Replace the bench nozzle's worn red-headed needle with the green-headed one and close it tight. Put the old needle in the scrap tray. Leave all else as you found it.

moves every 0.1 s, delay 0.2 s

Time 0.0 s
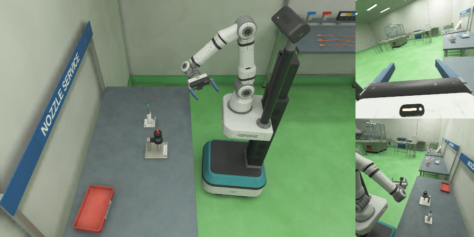C546 R539724508540507409409512461110e586661566

hold
B500500502
B500500507
B500500515
B500500526
B500500537
R500500499 B500500546
B501501556
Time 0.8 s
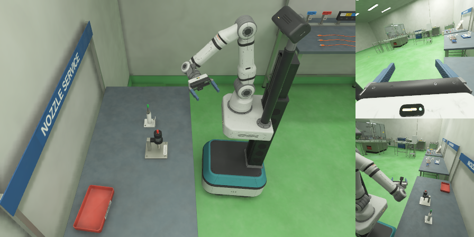C546 R541724506543507410410512458110e587661565

B501501565
B501501574
R501500500 B500501584
B500502591
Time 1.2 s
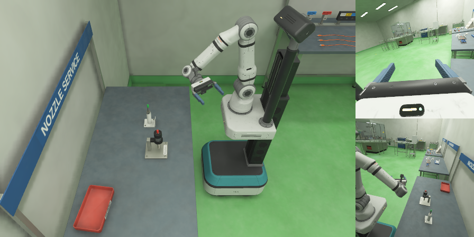C546 R548724498552507415415512449110e587661562

B501502598
R500500499 B501503604
R501500500500499500500 B501503612
B501504616
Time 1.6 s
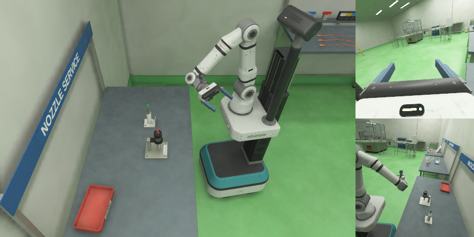C546 R561724487567507426426512434110e588660557

B501505619
R500500500 B500505624
B501507621
B501508621
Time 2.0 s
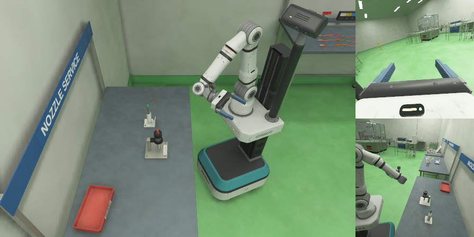C546 R582724477583507444444512418110e591661550

B500508624
B502511621
B502511618
B501509619
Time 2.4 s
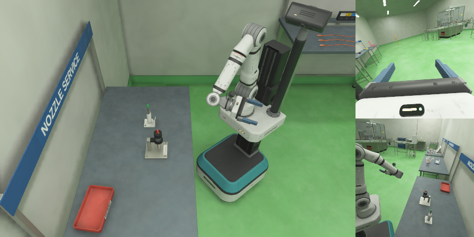C546 R605724471594507467467512407110e595661544

B504513612
B505513602
B501509590
B503512586
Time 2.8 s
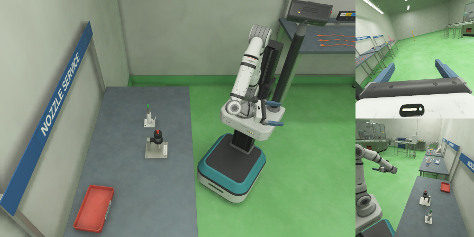C546 R632725469600507493493513401110e602661539

B503514577
R500501497 B500510568
B500512567
B500514559
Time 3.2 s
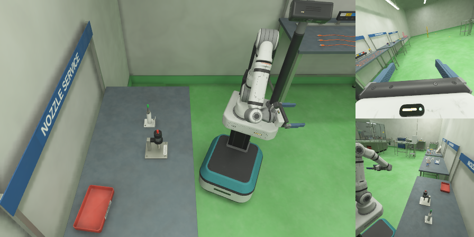C546 R650725475599507515514513402110e607661536

R501502496 B498512553
B498513549
R501501498500501500500 B498514540
R501501498 B496513532
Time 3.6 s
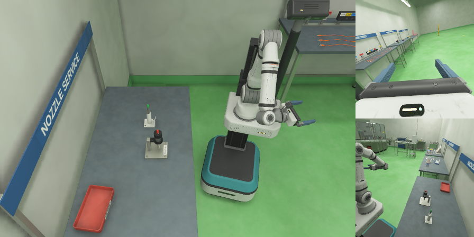C546 R661724480596507528527512405110e611661534

B497514525
hold
R499501499 B498514511
B503515506
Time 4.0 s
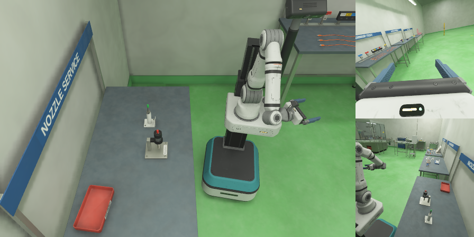C546 R667724482594507533532512406110e612661534

B509515504
B516514496
R500500499 B522513487
B528513484
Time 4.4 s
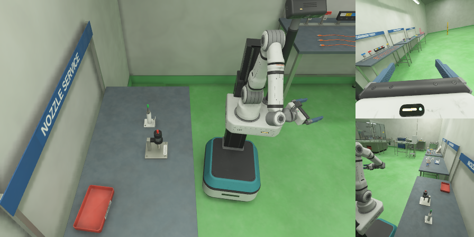C546 R670724481593507537536512408110e613661529

B532512483
B537511482
B541511482
B546510482
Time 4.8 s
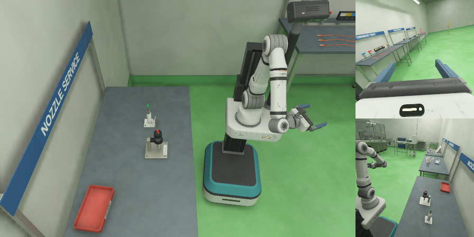C546 R668724469592507537537512408110e611661516

B549509482
B552509483
B555508483
B557507483
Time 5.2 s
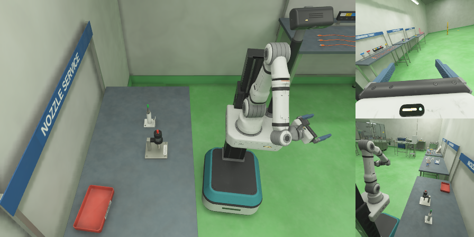C546 R666724450592507538537512408110e609661496

B558506482
B558506482
B559505482
B558504483
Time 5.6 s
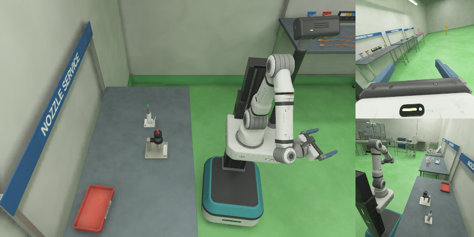C546 R663724426592507538537512408110e606661472

B556503483
B554503483
B552502483
B549502483
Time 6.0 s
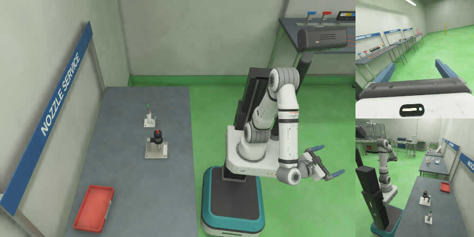C546 R660724403592507538537512408110e603661449

B545501484
B541501484
B537500484
B532500484
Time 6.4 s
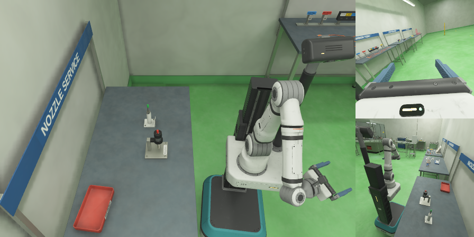C546 R658724383592507538537512408110e601661430

B526500484
B521499484
B515499485
B509499487
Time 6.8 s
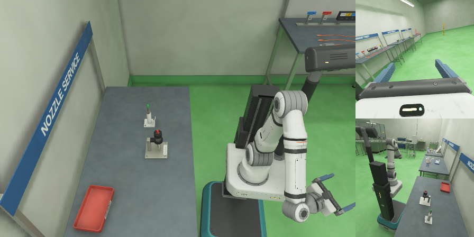C546 R656724371592507538537512408110e599661419

hold
hold
hold
hold
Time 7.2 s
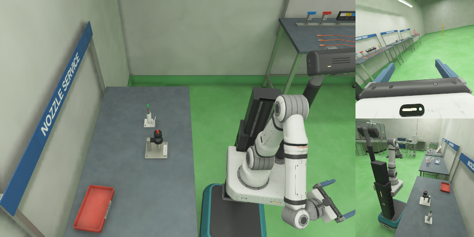C546 R655724367593507536535512407110e599661416

hold
R490501497499503501462 B500500500
R478503494497508503500
R461505489496514506500
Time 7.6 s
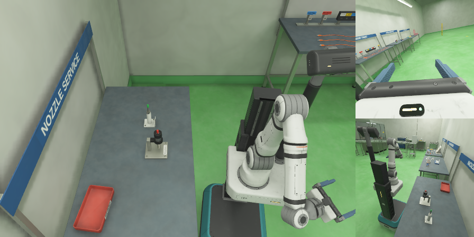C546 R655724367593507536535512407110e599660417

R448506486494518508500
R438508482493522511500
R433509481493524513500
R431509482494525515500
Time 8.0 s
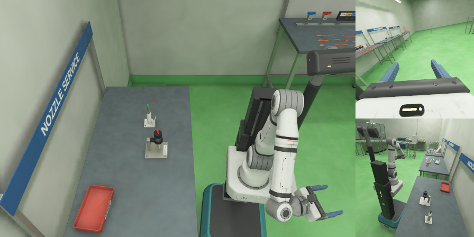C546 R637727362597517515514508401077e596659425

R429509482496526517500
R428509484498528519500
R426510486499529520500
R425510488501529521500
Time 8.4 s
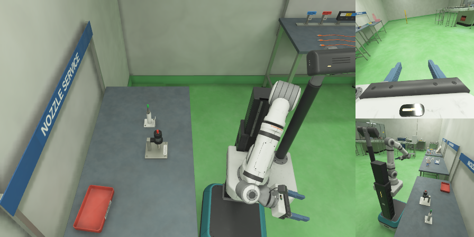C546 R609730354591537479477500403072e599659434

R423509490504529522500
R422509494506530522500
R422509499508531522500
R422508504511532521500
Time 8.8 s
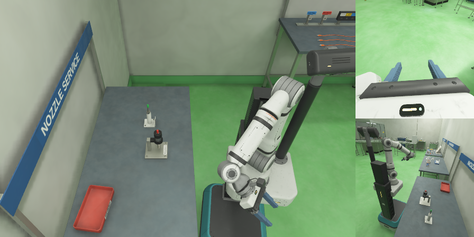C546 R579734350561560449442491419072e604659439

R422508509513533520500
R422507516513535518500
R424507523514536516500
R427507530514537513500
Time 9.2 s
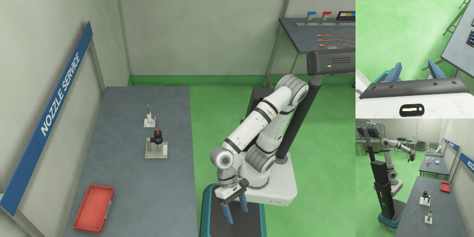C546 R547738353517580442416481449072e607660440

R431507536514537511500
R436507543512537508500
R442507549510537505500
R447507553506536502500
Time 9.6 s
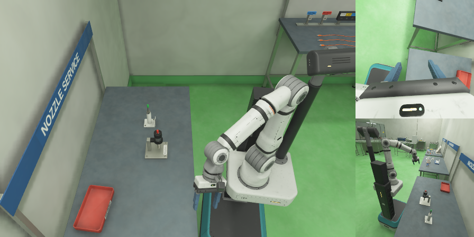C546 R519741366478589460404472491072e604659438

R452507556502534500500
R459509560499533499500
R463510563497532498500
R468510564497531497500
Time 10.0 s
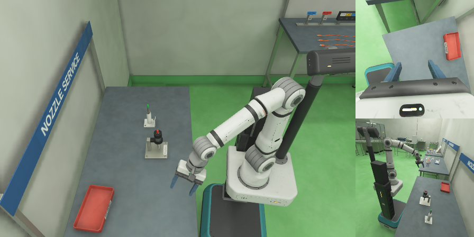C546 R498744388463591481411471535072e599659434

R471510565497530495500
R475511567498529493500
R478513568498529491500
R481513568498528490500
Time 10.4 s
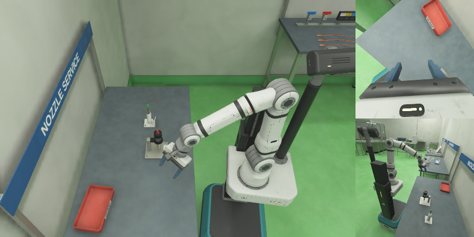C546 R486748414463593492432479570072e591659433

R483513568498528489500
R485513568498527489500
R486514568497526488500
R487514568497526488500
